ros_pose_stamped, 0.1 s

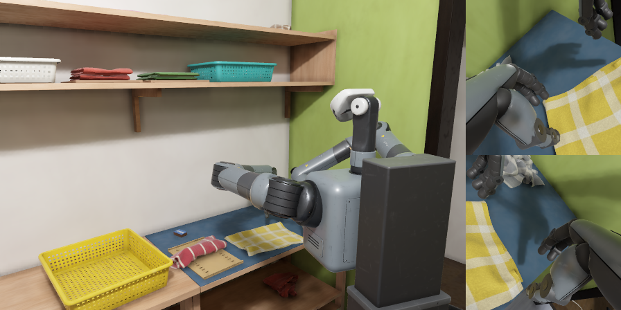R 507 -85 77, 0 1 -100, 71 -71 -1, 50, tips 17 14 124, 27 80 125, 6 80 124, -16 80 121. L 652 11 77, -3 7 -100, -32 95 7, 50, tips 16 -13 124, 27 -80 125, 6 -80 125, -16 -80 121. Base. Camera -714 583 663, 94 -26 -20, -27 -96 -2
right_pose: {position: {x: 0.5069, y: -0.0854, z: 0.0774}, orientation: {x: -0.924, y: -0.382, z: 0.000, w: 0.005}}
right_gripper: {position: 0.0499}
right_thumb: {thumb_x: 0.0171, thumb_y: 0.0137, thumb_z: 0.1236}
right_index: {index_x: 0.0265, index_y: 0.0799, index_z: 0.1252}
right_middle: {middle_x: 0.0056, middle_y: 0.0802, middle_z: 0.1245}
right_ring: {ring_x: -0.0156, ring_y: 0.0802, ring_z: 0.1212}
left_pose: {position: {x: 0.6518, y: 0.0113, z: 0.0772}, orientation: {x: 0.162, y: -0.986, z: -0.036, w: 0.009}}
left_gripper: {position: 0.0500}
left_thumb: {thumb_x: 0.0162, thumb_y: -0.0134, thumb_z: 0.1241}
left_index: {index_x: 0.0265, index_y: -0.0798, index_z: 0.1250}
left_middle: {middle_x: 0.0056, middle_y: -0.0800, middle_z: 0.1246}
left_ring: {ring_x: -0.0155, ring_y: -0.0799, ring_z: 0.1208}
base: {forward: 0.0000, left: 0.0000, turn_left: 0.000}

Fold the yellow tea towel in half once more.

right_pose: {position: {x: 0.5095, y: -0.0791, z: 0.0709}, orientation: {x: -0.933, y: -0.360, z: 0.002, w: 0.005}}
right_gripper: {position: 0.0500}
right_thumb: {thumb_x: 0.0172, thumb_y: 0.0139, thumb_z: 0.1236}
right_index: {index_x: 0.0263, index_y: 0.0794, index_z: 0.1251}
right_middle: {middle_x: 0.0056, middle_y: 0.0795, middle_z: 0.1251}
right_ring: {ring_x: -0.0153, ring_y: 0.0804, ring_z: 0.1212}
left_pose: {position: {x: 0.6512, y: 0.0014, z: 0.0690}, orientation: {x: 0.117, y: -0.993, z: -0.033, w: 0.005}}
left_gripper: {position: 0.0501}
left_thumb: {thumb_x: 0.0163, thumb_y: -0.0133, thumb_z: 0.1241}
left_index: {index_x: 0.0264, index_y: -0.0797, index_z: 0.1250}
left_middle: {middle_x: 0.0056, middle_y: -0.0803, middle_z: 0.1246}
left_ring: {ring_x: -0.0153, ring_y: -0.0798, ring_z: 0.1208}
